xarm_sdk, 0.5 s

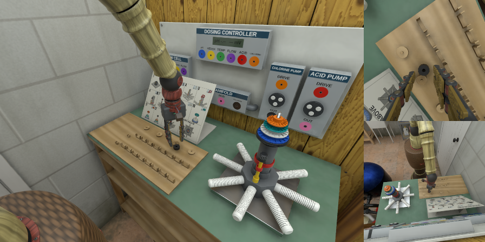R 625 -37 73, 1 0 -100, -74 67 -1, 42. Base. Camera 112 -348 571, 73 39 -56, 45 -89 -3
arm.set_servo_cartesian([625.5, -36.8, 73.0, -179.6, 0.2, -132.4])
arm.set_gripper_position(269)
base.move(0.0, 0.0, 0.0)

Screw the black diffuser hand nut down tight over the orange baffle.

arm.set_servo_cartesian([626.5, -37.9, 37.3, -179.6, 0.2, -132.4])
